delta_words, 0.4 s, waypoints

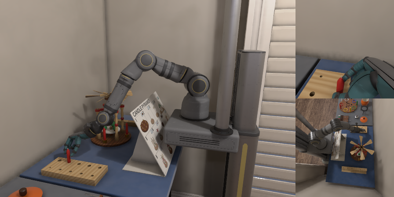R -343 467 864, -32 79 -52, -85 0 52, 15, tips 12 20 104, 13 59 105, 5 36 62. Base. Camera 537, 0 25 97, 100 0 0

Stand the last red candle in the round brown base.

R right 0 close 9t500507501i500492501m500500499 B500500500
